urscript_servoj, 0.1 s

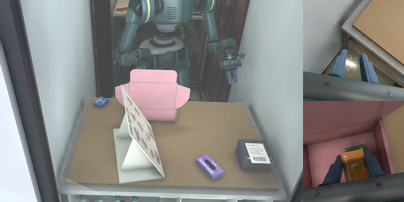R joints -3 20 12 124 10 -95 25, 409 -387 904, 44 -24 -87, -47 -88 0, 44. L joints 16 10 -23 111 6 -94 21, 489 139 900, 49 -5 -87, -8 -100 1, 28. Torso joints 455. Base. Camera 1532 -1010 1769, -70 42 -57, 49 87 4
servoj([-0.0553, 0.3521, 0.2046, 2.1570, 0.1667, -1.6654, 0.4361]) # right
rq_move(153) # right
servoj([0.2766, 0.1676, -0.3976, 1.9443, 0.1001, -1.6372, 0.3693]) # left
rq_move(190) # left
set_torso([0.455])
set_base([0.000, 0.000, 0.0000])

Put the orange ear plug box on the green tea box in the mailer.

servoj([-0.1061, 0.3244, 0.1852, 2.0916, 0.1359, -1.5461, 0.4380]) # right
rq_move(160) # right
servoj([0.2764, 0.1680, -0.3968, 1.9441, 0.1012, -1.6363, 0.3688]) # left
